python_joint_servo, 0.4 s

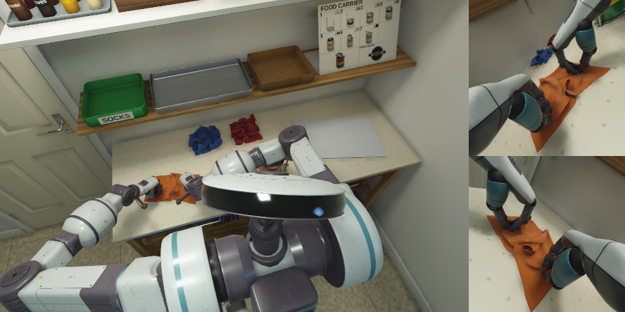R joints 84 14 -107 104 21 -75 96, 574 182 819, 7 2 -100, 97 22 7, 0, tips 23 52 150, 30 71 153, 6 70 153. L joints 59 72 -74 105 73 -25 -6, 601 348 819, 6 -5 -100, -78 62 -8, 0, tips 22 -53 151, 30 -69 154, 6 -70 153. Torso joints 530. Base. Camera -127 113 2036, 56 -14 -81, -27 -96 -2
right.servo_j([1.464, 0.237, -1.866, 1.817, 0.364, -1.313, 1.669])
right.gripper.move(0.000)
right.move_thumb(0.023, 0.052, 0.150)
right.move_index(0.030, 0.071, 0.153)
right.move_middle(0.006, 0.070, 0.153)
left.servo_j([1.027, 1.256, -1.289, 1.837, 1.274, -0.441, -0.113])
left.gripper.move(0.000)
left.move_thumb(0.022, -0.053, 0.151)
left.move_index(0.030, -0.069, 0.154)
left.move_middle(0.006, -0.070, 0.153)
torso.move(0.530)
base.move(0.000, 0.000, 0.000)

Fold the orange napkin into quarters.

right.servo_j([1.469, 0.240, -1.861, 1.825, 0.367, -1.320, 1.666])
right.move_thumb(0.024, 0.070, 0.144)
right.move_index(0.030, 0.056, 0.149)
right.move_middle(0.007, 0.063, 0.150)
left.servo_j([1.031, 1.260, -1.286, 1.842, 1.277, -0.449, -0.113])
left.move_thumb(0.024, -0.070, 0.144)
left.move_index(0.029, -0.054, 0.148)
left.move_middle(0.007, -0.066, 0.151)
